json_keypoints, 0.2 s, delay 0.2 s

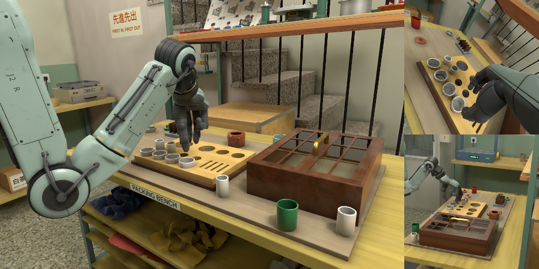R 459 -93 112, 1 1 -100, 96 29 1, 48, tips 20 22 148, 30 90 150, 8 90 150, -13 48 80. Base. Camera -151 -499 351, 82 49 -29, 50 -87 -5
{"arm": {"points": [458.3, -94.1, 232.3, 426.2, -103.3, 112.0, 491.5, -83.5, 112.5], "thumb": [19.5, 22.5, 148.4], "index": [30.4, 90.0, 149.8], "middle": [8.5, 89.7, 150.1], "ring": [-13.3, 48.1, 79.6]}, "base": [0.0, 0.0, 0.000]}

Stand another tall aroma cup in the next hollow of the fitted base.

{"arm": {"points": [412.9, -175.2, 230.1, 379.0, -179.8, 110.2, 446.4, -171.3, 110.1], "thumb": [19.6, 21.8, 148.5], "index": [30.3, 90.2, 149.8], "middle": [8.4, 89.3, 149.8], "ring": [-13.3, 48.1, 79.7]}}
